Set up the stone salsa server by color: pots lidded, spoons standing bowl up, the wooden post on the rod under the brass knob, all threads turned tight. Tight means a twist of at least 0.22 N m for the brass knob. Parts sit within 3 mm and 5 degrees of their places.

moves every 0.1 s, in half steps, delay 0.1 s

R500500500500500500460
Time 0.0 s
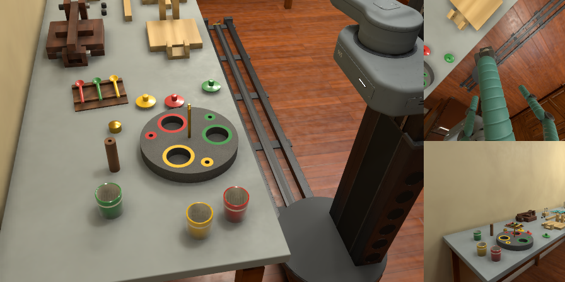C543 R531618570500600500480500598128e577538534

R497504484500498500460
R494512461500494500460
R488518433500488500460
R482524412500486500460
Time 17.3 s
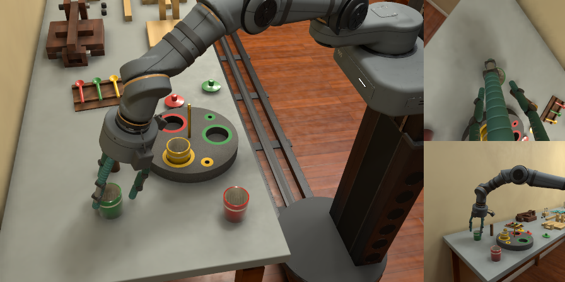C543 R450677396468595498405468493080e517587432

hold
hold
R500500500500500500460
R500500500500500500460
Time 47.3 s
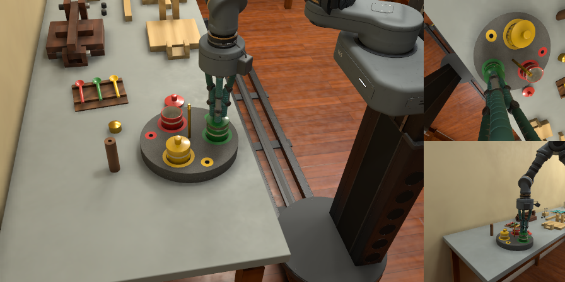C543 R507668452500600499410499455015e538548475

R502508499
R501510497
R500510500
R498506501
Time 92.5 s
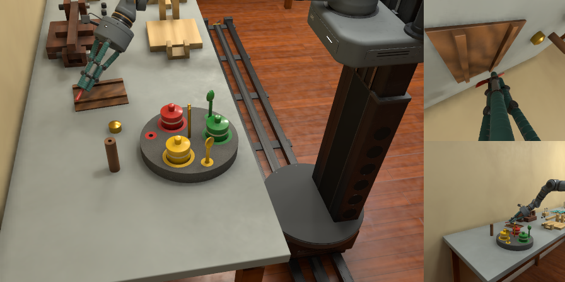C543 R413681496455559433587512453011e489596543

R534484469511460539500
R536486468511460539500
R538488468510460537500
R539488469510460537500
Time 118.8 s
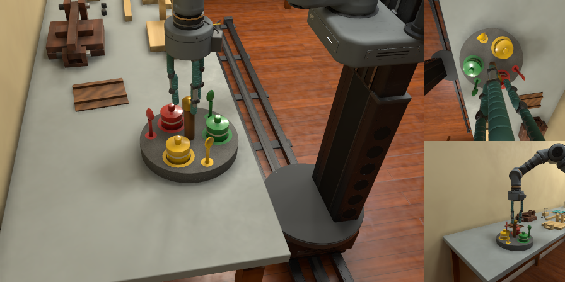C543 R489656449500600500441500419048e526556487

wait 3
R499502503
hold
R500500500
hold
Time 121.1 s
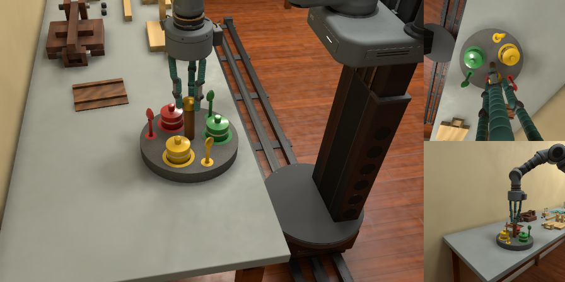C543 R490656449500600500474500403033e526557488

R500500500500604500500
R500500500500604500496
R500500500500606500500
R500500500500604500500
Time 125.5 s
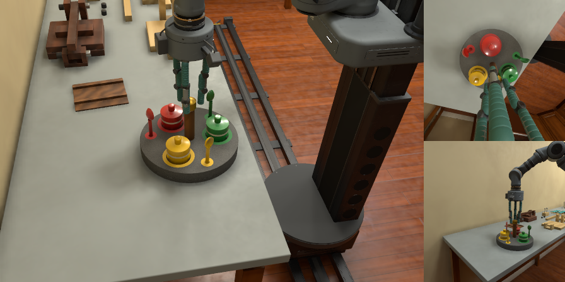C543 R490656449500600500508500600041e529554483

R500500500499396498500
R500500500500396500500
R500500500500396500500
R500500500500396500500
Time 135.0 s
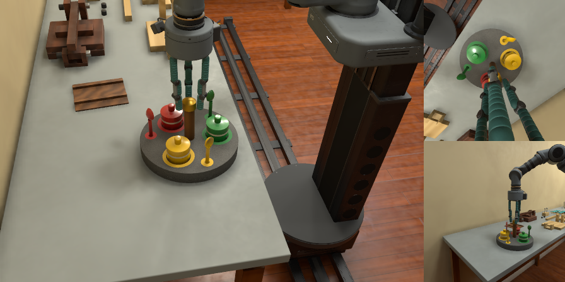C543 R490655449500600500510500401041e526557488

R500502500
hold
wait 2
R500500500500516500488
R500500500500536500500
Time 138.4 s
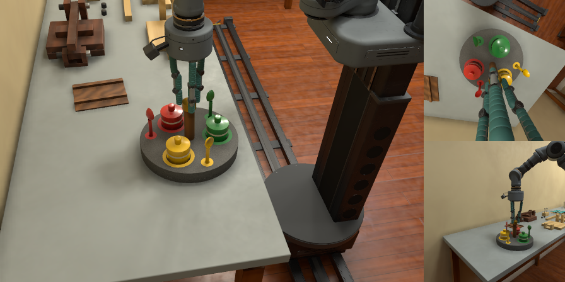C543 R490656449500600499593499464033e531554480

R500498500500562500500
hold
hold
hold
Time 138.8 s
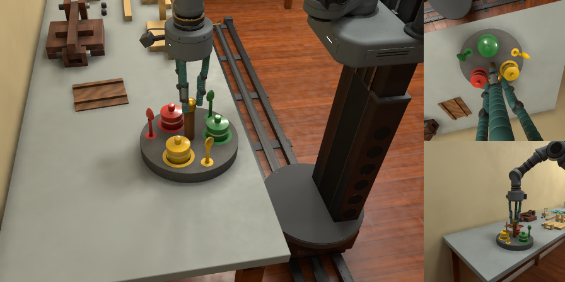C543 R490656449500600499567499425033e532554479

R500498500500484500510
R500498500500464500508
R501498502502436499500
R501500502502410499500
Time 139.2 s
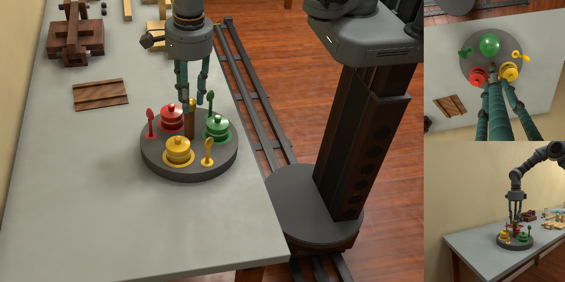C543 R489656448500600499576500434040e532554479

R500502500500398500500
R500500500499396498500
R500500500499394498500
R500500500500394500500
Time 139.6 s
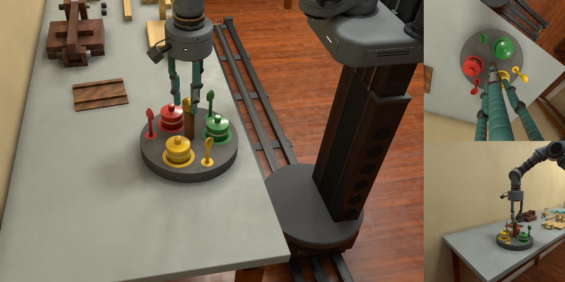C543 R490656449500600500600500501041e531554480

R500500500500396500500
R500500500500396500500
R500500500499396498500
R500500500499396498500
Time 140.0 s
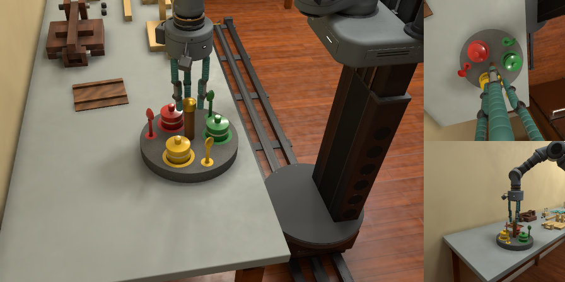C543 R490656449500600500569500572041e529554482

R500500500500394500500
R500500500500396500500
R500500500500396500500
R500500500499396498500
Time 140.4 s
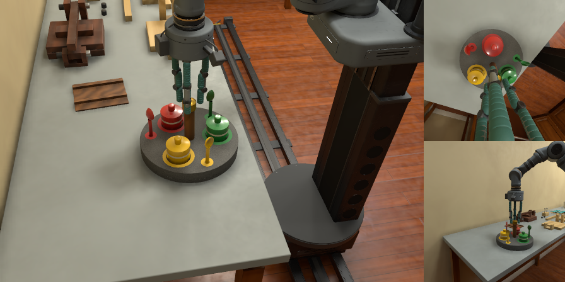C543 R490656449500600500498500600041e528554483

R500500500499396498500
R500500500500394500500
R500500500500394500500
R500500500500396500500
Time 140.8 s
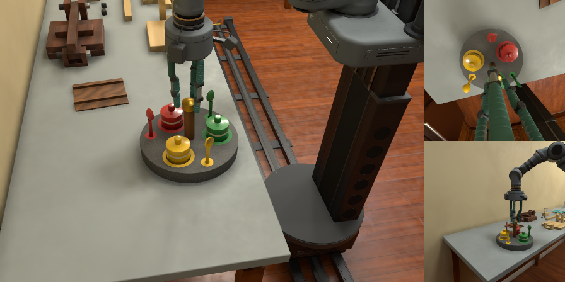C543 R490656449500600500428500569041e528555485

R500500500500396500500
R500500500500396500500
R500500500500396500500
R500500500502394499500
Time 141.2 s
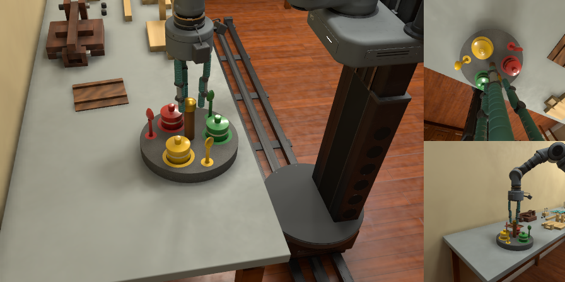C543 R490656449500600499400500498041e527555486

R500500500502396499500
R500500500500396500500
R500500500500396500500
R500500500500396500500
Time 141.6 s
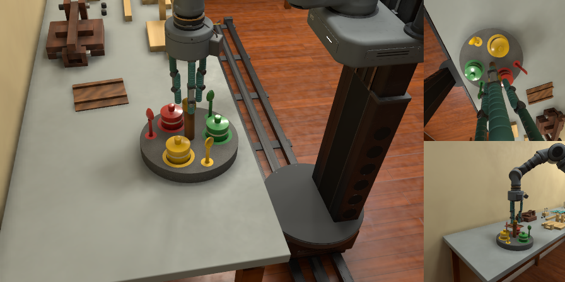C543 R490656449500600500431500427041e526556487

R500500500500398500500
R500500500500404500500
R500500500500440500500
R500500500500478500500
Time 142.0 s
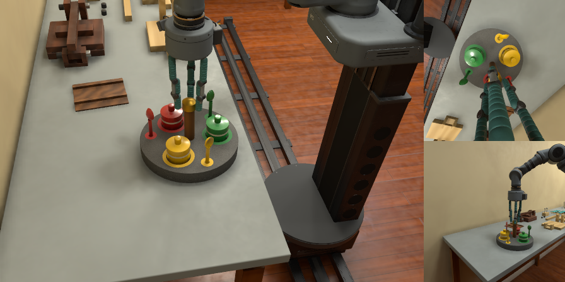C543 R490656449500600500500500400041e526557488

hold
hold
R500500500500516500488
R500500500500536500500
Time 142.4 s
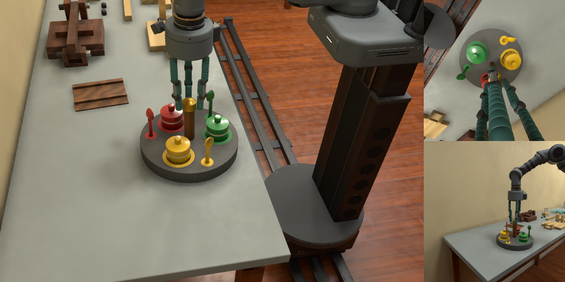C543 R490656449500600500510500401041e526557488

R500500500500566500500
R500500500500590500500
R500500500500602500500
R500500500500604500500
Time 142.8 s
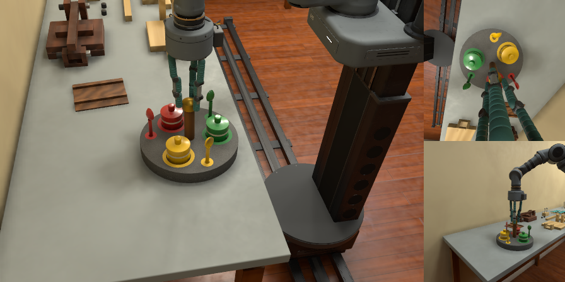C543 R490656449500600500465500406033e526556488

R500500500500604500500
R500500500500604500500
R500500500500606500500
R500500500500604500500
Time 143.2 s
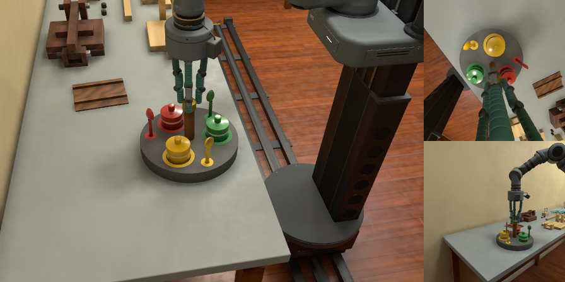C543 R490656449500600500409500459033e526556487

R500500500500604500500
R500500500500606500500
R500500500500604500500
R500500500500604500500
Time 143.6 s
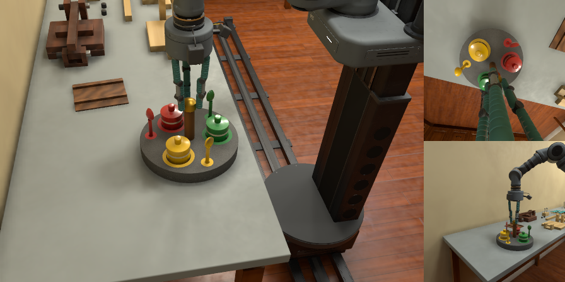C543 R490656449500600500406500535033e527555486

R500500500500604500500
R500500500500604500500
R500500500500606500500
R500500500500604500500
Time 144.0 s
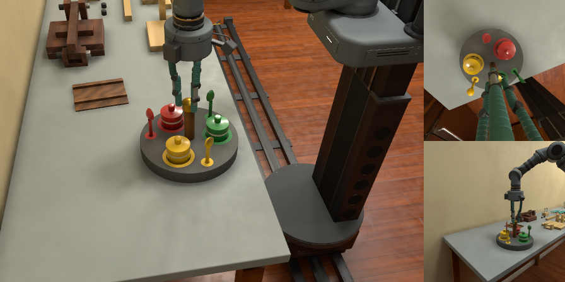C543 R490656448501600500459500591033e528555484

R500500500501604502500
R500500500501604502500
R500500500500604500500
R500500500500604500500
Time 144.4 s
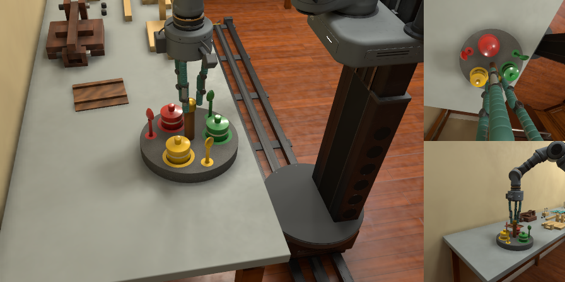C543 R489656449500600500536500593033e529554483

R500498500500606500500
R500498500500604500500
R500498500500604500500
R500498500500604500500
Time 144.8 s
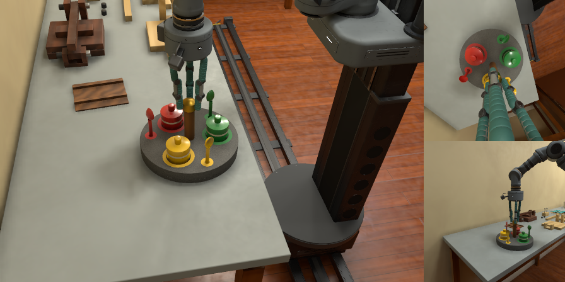C543 R489656449501600500595500531033e530554481

R500498500500604500500
R500498500500606500500
R500498500500606500500
R500498500500596500500
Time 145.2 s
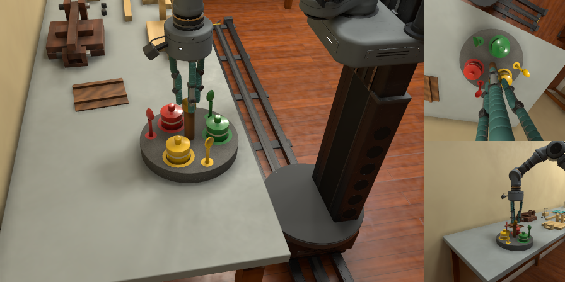C543 R489656449501600499593499464033e531554480

R500498500500562500500
hold
hold
hold
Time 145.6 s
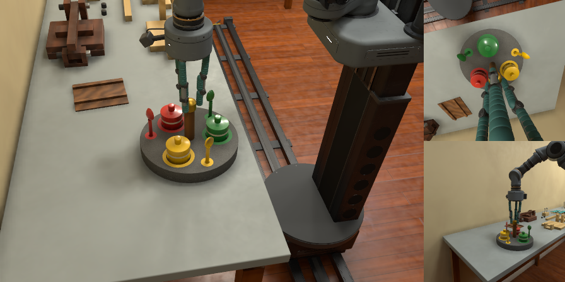C543 R489656449501600499567499425033e532554479

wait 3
R502496499
hold
hold
R500496500500484500510
R500496500500464500508
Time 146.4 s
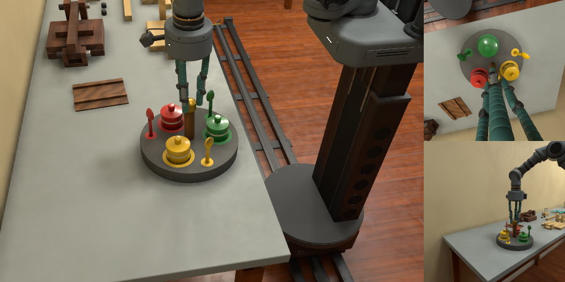C543 R489656449501600499567499426033e532554479

R500498500500434500500
R501502502500406500500
R500502500500392500500
R500500500500390500500
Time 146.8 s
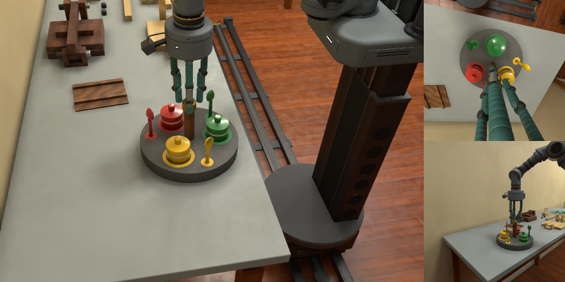C543 R490656449500600500593500464041e531554480

R500498500500390500500
R500500500500390500500
R500500500500390500500
R500500500500390500500
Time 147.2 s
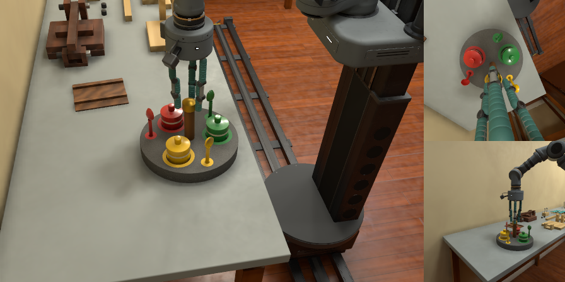C543 R490655448500600500589500545041e530554481

R500500500500390500500
R500500500499392498500
R500500500499390498500
R500500500500390500500
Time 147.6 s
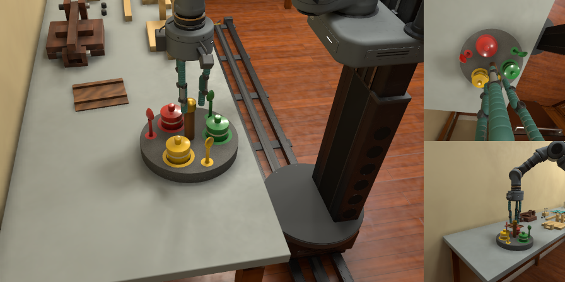C543 R490655448500600500527500596041e529554483

R500500500500390500500
R500500500500390500500
R498500501500390500500
R500500500500392500500
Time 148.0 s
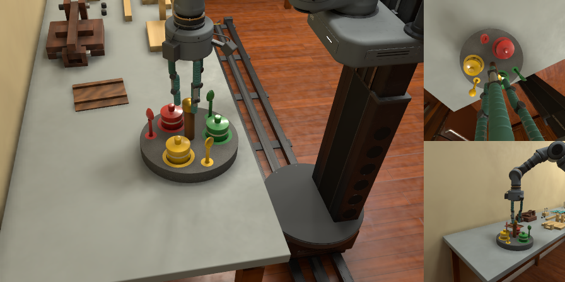C543 R490655448500600500447500585041e528554485

R500500500500392500500
R500500500502390499500
R500500500502390499500
R500502500500390500500
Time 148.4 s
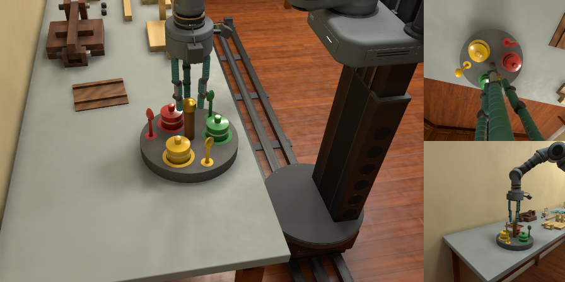C543 R490655449500600500402500519041e527555486

R500500500500390500500
R500500500500398500500
R500500500499436498500
hold
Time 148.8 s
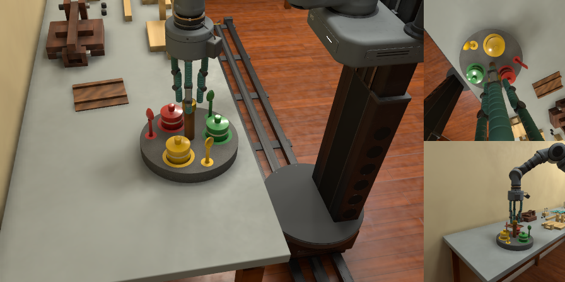C543 R490655449500600500418500443041e526556487

R500500500500498500500
hold
R500500500500502500488
R500500500500516500500
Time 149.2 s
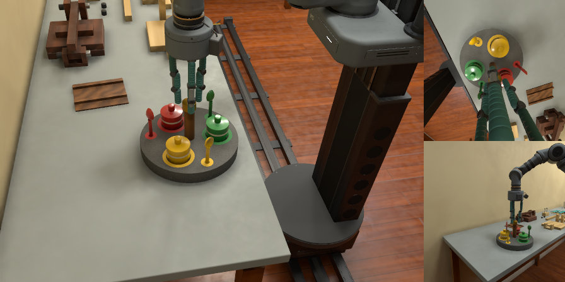C543 R490656449500600499424500434041e526556487

R500500500500534500500
R500500500500566500500
R500500500500596500500
R500500500500608500500
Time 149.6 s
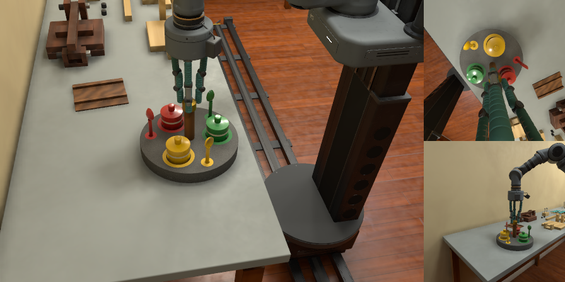C543 R490656449500600499409500458033e526556487

R500500500500610500500
R500500500500610500500
R500498500500606500500
R500498500500580500500
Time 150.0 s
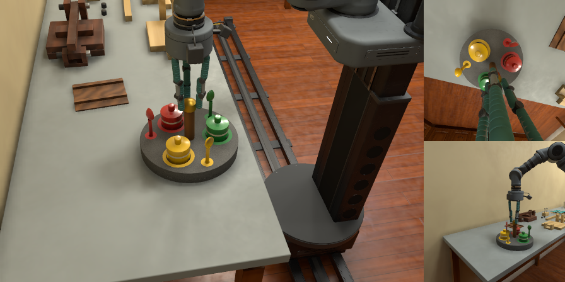C543 R490656449500600500407500537033e527555486

R500498500500554500500
R500498500500540500500
R500498500500536500500
R500498500500536500500
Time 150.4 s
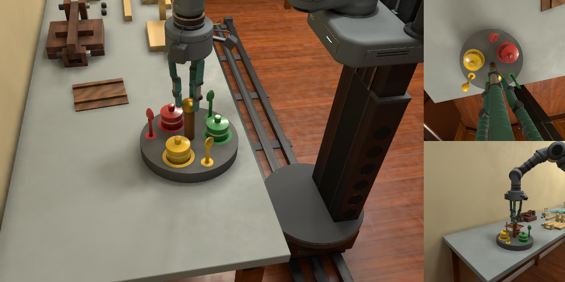C543 R490656449500600500435500576033e528555485

R500498500500542500500
R500498500500566500500
R500498500500594500500
R500498500500608500500
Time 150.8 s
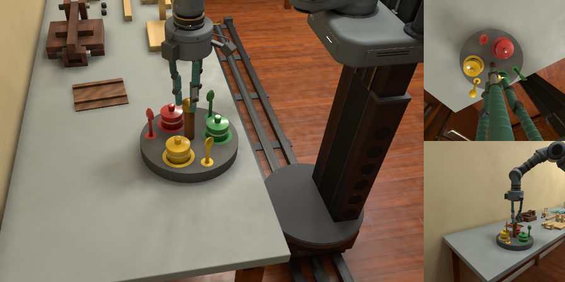C543 R490656449500600500475500597033e528554484

R500498500500606500500
R500498500500578500500
R500498500500552500500
R500498500500540500500
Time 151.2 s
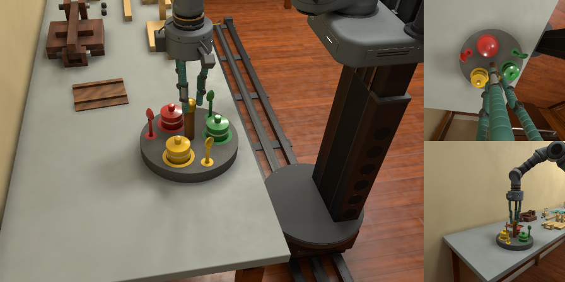C543 R490656449500600500537500593033e529554483

R500498500500538500500
R500498500500536500500
R500498500500540500500
R500498500500566500500
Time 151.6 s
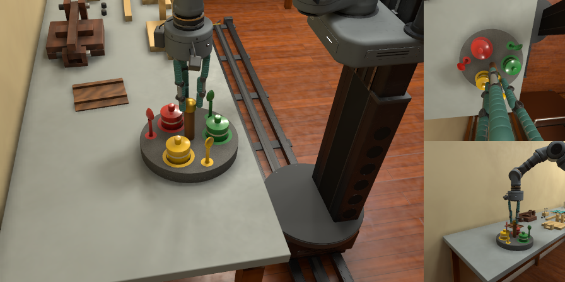C543 R490656449501600500562500578033e529554482

R500498500500594500500
R500498500500608500500
R500498500501606502500
R500500500500486500500
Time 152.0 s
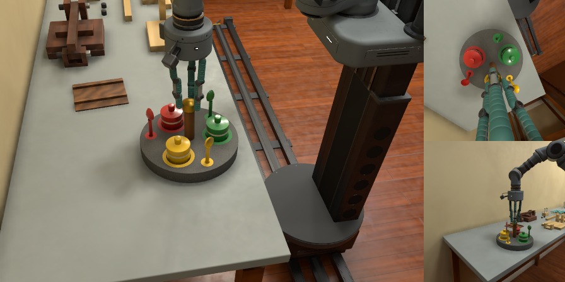C543 R490656449501600500596499527033e530554481

hold
hold
hold
hold
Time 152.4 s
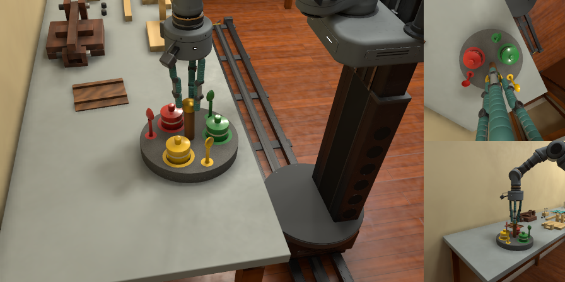C543 R490656449501600499595499532033e530554481

R500500500500498500490
hold
hold
hold
